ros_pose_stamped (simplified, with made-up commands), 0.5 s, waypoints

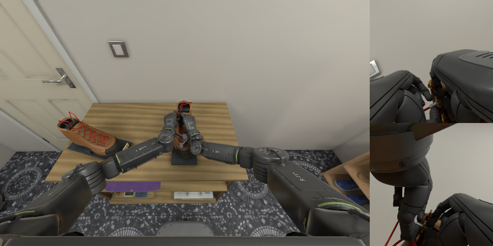R 632 23 161, 78 45 -45, 49 2 87, 0, tips 15 31 91, 17 43 92, 6 37 54, -8 35 49, -18 34 44. L 630 44 156, 66 -22 -72, -75 -13 -65, 6, tips 14 -26 90, 15 -53 91, 5 -37 62, -9 -34 55, -18 -33 49. Base. Head 0 50. Camera 131 0 719, 64 0 -77, 0 -100 0
right_pose: {position: {x: 0.6317, y: 0.0234, z: 0.1611}, orientation: {x: 0.505, y: 0.684, z: 0.482, w: 0.212}}
right_gripper: {position: 0.0000}
right_thumb: {thumb_x: 0.0150, thumb_y: 0.0313, thumb_z: 0.0906}
right_index: {index_x: 0.0170, index_y: 0.0428, index_z: 0.0919}
right_middle: {middle_x: 0.0056, middle_y: 0.0374, middle_z: 0.0545}
right_ring: {ring_x: -0.0083, ring_y: 0.0354, ring_z: 0.0487}
right_little: {little_x: -0.0177, little_y: 0.0344, little_z: 0.0442}
left_pose: {position: {x: 0.6297, y: 0.0438, z: 0.1557}, orientation: {x: -0.671, y: 0.641, z: -0.339, w: 0.158}}
left_gripper: {position: 0.0062}
left_thumb: {thumb_x: 0.0144, thumb_y: -0.0262, thumb_z: 0.0903}
left_index: {index_x: 0.0147, index_y: -0.0532, index_z: 0.0914}
left_middle: {middle_x: 0.0055, middle_y: -0.0368, middle_z: 0.0619}
left_ring: {ring_x: -0.0086, ring_y: -0.0343, ring_z: 0.0550}
left_little: {little_x: -0.0181, little_y: -0.0335, little_z: 0.0490}
base: {forward: 0.0000, left: 0.0000, turn_left: 0.000}
head: {pan: 0.001, tilt: 0.874}

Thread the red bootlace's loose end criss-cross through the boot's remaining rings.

right_pose: {position: {x: 0.6281, y: 0.0073, z: 0.1627}, orientation: {x: 0.551, y: 0.655, z: 0.442, w: 0.269}}
right_thumb: {thumb_x: 0.0150, thumb_y: 0.0348, thumb_z: 0.0896}
right_index: {index_x: 0.0170, index_y: 0.0393, index_z: 0.0899}
right_middle: {middle_x: 0.0056, middle_y: 0.0370, middle_z: 0.0559}
right_ring: {ring_x: -0.0084, ring_y: 0.0353, ring_z: 0.0488}
right_little: {little_x: -0.0177, little_y: 0.0343, little_z: 0.0451}
left_pose: {position: {x: 0.6188, y: 0.0561, z: 0.1735}, orientation: {x: -0.694, y: 0.647, z: -0.293, w: 0.116}}
left_thumb: {thumb_x: 0.0145, thumb_y: -0.0258, thumb_z: 0.0904}
left_index: {index_x: 0.0146, index_y: -0.0532, index_z: 0.0914}
left_middle: {middle_x: 0.0055, middle_y: -0.0369, middle_z: 0.0615}
left_ring: {ring_x: -0.0087, ring_y: -0.0342, ring_z: 0.0544}
left_little: {little_x: -0.0179, little_y: -0.0335, little_z: 0.0491}
base: {forward: -0.0001, left: -0.0001, turn_left: 0.000}
head: {pan: -0.001, tilt: 0.873}
